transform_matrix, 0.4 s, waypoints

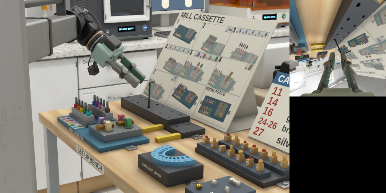R 576 -640 106, -62 -47 -62, 44 -87 23, 17. Camera -529 -24 390, 84 -48 -25, -50 -86 -1
matrix: 0.652 0.436 -0.621 0.576 0.131 -0.871 -0.474 -0.640 -0.747 0.228 -0.625 0.106; gripper: 0.017

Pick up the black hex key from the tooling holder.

matrix: 0.901 -0.225 -0.372 0.565 -0.317 -0.925 -0.208 -0.657 -0.297 0.305 -0.905 0.136
